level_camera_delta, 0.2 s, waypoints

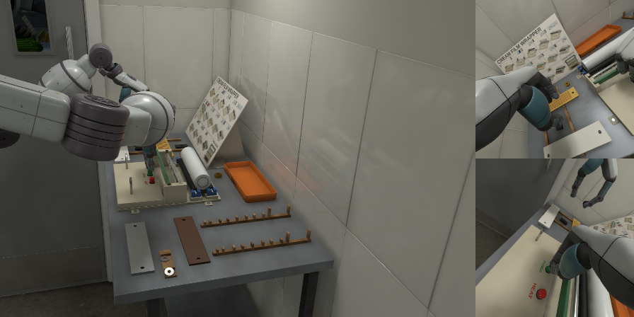R -272 610 1344, 0 100 0, -30 0 96, 0, tips 20 50 153, 26 63 155, 9 55 80. L -363 506 1575, 0 100 0, -95 0 -30, 41, tips 21 -28 153, 33 -89 154, 9 -89 154. Base. Camera 1476, 2 39 92, 100 -5 0

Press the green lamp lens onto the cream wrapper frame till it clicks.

R500502499500500500501t502508498i501492497m500500502 L501501500500500500499t500500500i500501500 B500500500
